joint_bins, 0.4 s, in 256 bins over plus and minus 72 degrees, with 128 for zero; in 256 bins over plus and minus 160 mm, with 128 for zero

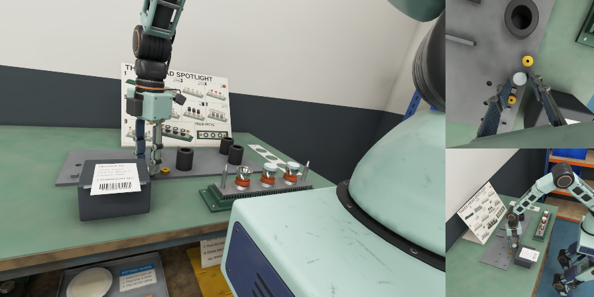R joints -29 43 -12 100 13 38 70, 504 176 41, -1 0 -100, -87 -50 1, 44. Torso joints 363. Base. Camera -36 254 291, 83 -45 -33, -42 -90 15

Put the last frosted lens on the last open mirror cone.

128 129 128 128 128 127 128 82 128 128 128 128
